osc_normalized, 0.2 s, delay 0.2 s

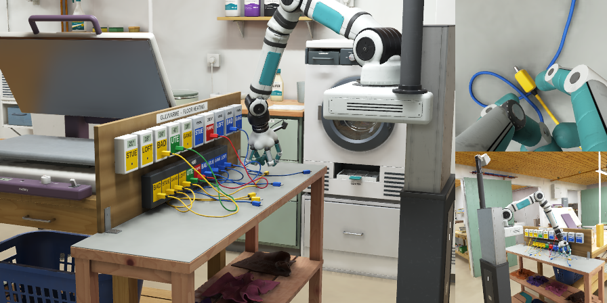R 516 -337 49, -2 -42 -91, 3 91 -42, 39, tips 0 28 100, 19 -6 146, 16 22 108, -16 22 108, -20 -6 146. Base. Camera -346 2102 562, 38 -91 -18, -92 -38 0

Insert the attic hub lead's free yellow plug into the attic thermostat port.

[0.008, -0.005, -0.087, 0.007, -0.007, 0.044, 0.51, 0.000, 0.000, 0.000, 0.000, 0.000, 0.000, 0.000, 0.000, 0.000, 0.000, 0.000, 0.000, 0.000, 0.000, 0.000, 0.000, 0.000, 0.000]
